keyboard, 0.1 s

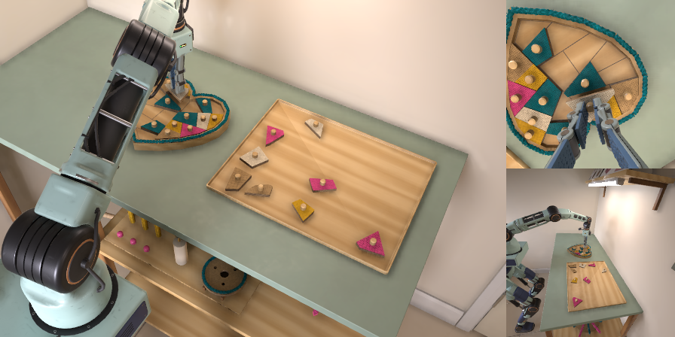R -172 892 1077, 0 100 0, -59 0 80, 12. Base. Camera 974, 3 75 66, 100 -4 0

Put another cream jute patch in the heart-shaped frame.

> f1 x12
